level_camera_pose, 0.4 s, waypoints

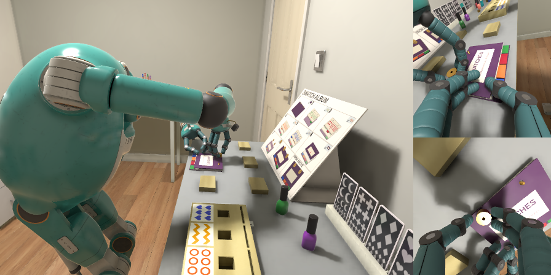R 63 356 919, -1 100 -2, -68 -2 -73, 27, tips 0 -23 146, 12 22 147, -12 22 147. L -17 360 941, 38 43 -82, -90 36 -23, 7, tips 0 13 145, 12 -11 146, -12 -12 147. Base. Camera 388, 1 31 95, 100 -3 0
R516589480499600498432498427027t500500500i500500500m500500500 L496590485538543418410536477007t500500500i500500500m500500500 B500500500

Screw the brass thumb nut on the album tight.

R516589480499600498515498401028t500501500i500499500 L496592485537544418409535478011t500506503m500505499
